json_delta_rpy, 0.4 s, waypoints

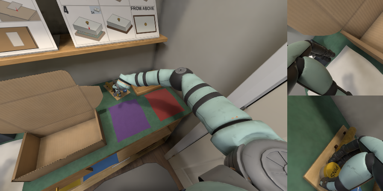R 641 -37 25, 0 0 -100, 91 42 0, 26, tips 13 18 105, 18 56 105, 3 58 105. L 346 441 119, 0 0 -100, -100 0 0, 81, tips 13 10 103, 18 -89 104, 3 -89 105. Base. Head -20 40. Camera 151 -27 542, 61 -27 -74, -34 -94 5

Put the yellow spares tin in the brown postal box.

{"right": {"grip": 0.11, "thumb": {"thumb_x": 1.3, "thumb_y": 12.5, "thumb_z": -2.6}, "index": {"index_x": -0.8, "index_y": -6.9, "index_z": -1.9}, "middle": {"middle_x": 0.1, "middle_y": -5.7, "middle_z": -1.7}}}
